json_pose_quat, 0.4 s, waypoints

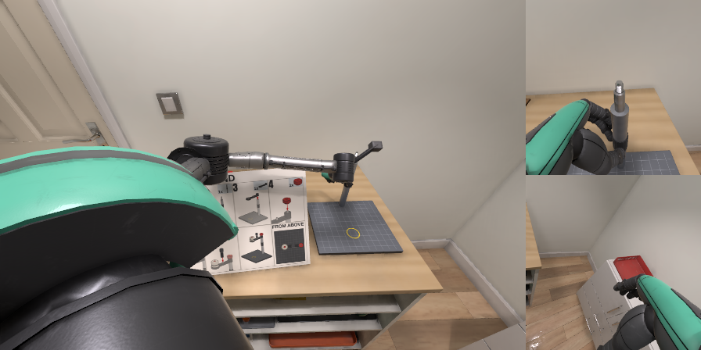R 386 -299 388, 0 0 -100, 100 0 0, 96, tips 15 -12 123, 21 106 124, 4 106 125, -13 107 122, -28 104 102. L 620 315 141, 50 -21 -84, -38 -93 1, 17, tips 14 -30 124, 25 -63 126, 6 -60 125, -10 -42 56, -22 -42 51. Base. Head 52 36. Camera 77 69 592, 47 63 -61, 78 -62 -4
{"right": {"position": [0.386, -0.299, 0.388], "rotation": [0.001, -0.707, -0.707, 0.000], "gripper": 0.096, "thumb": [0.015, -0.012, 0.123], "index": [0.021, 0.106, 0.124], "middle": [0.004, 0.106, 0.125], "ring": [-0.013, 0.107, 0.122], "little": [-0.028, 0.104, 0.102]}, "left": {"position": [0.620, 0.315, 0.141], "rotation": [0.058, 0.942, -0.185, 0.275], "gripper": 0.017, "thumb": [0.014, -0.030, 0.124], "index": [0.025, -0.063, 0.126], "middle": [0.006, -0.060, 0.125], "ring": [-0.010, -0.042, 0.056], "little": [-0.022, -0.042, 0.051]}, "base": [0.000, 0.000, 0.000], "head": [0.901, 0.628]}

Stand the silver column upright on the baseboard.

{"right": {"position": [0.387, -0.299, 0.389], "rotation": [0.000, -0.707, -0.707, 0.000]}, "left": {"position": [0.624, 0.312, 0.186], "rotation": [0.034, 0.955, -0.110, 0.273], "gripper": 0.020, "thumb": [0.014, -0.028, 0.124], "index": [0.025, -0.064, 0.126], "middle": [0.007, -0.062, 0.125], "ring": [-0.010, -0.042, 0.057]}, "base": [0.000, 0.000, -0.001]}
